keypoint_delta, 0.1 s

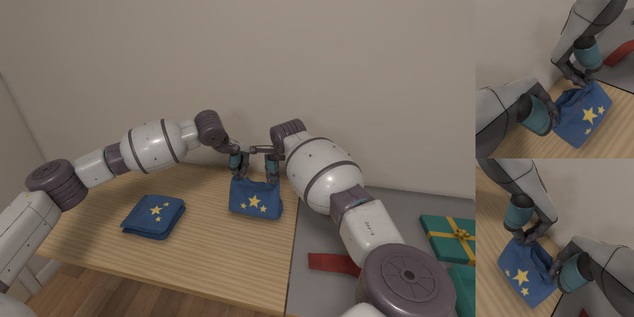R 98 607 754, 0 100 -9, -4 9 99, 0, tips 19 56 150, 31 67 154, 6 69 155. L -25 607 790, -5 100 -7, -59 -9 -80, 0, tips 22 -58 149, 27 -70 154, 5 -69 153. Camera 752, -2 56 83, 100 4 0

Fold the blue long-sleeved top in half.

R505510518500499496500500496t507526487i498477489m501487493 L506510518497500496497501496t504477489i502522490m501510495
